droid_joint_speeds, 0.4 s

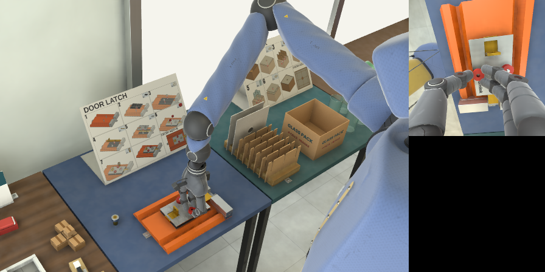R joints 104 25 -127 120 -56 -4 -150, 604 -86 62, 0 1 -100, 87 -49 0, 14, tips 0 -19 176, 15 18 178, -15 18 178. Torso joints 798. Base. Camera 73 862 1283, 37 -68 -64, -85 -52 7

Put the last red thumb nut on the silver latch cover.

[-0.02, 0.00, -0.01, -0.01, 0.01, -0.01, -0.01, 1.00, 0.000, 0.000, 0.000, 0.000, 0.000, 0.000, 0.000, 0.000, 0.000, 0.000, 0.000, 0.000, 0.000]
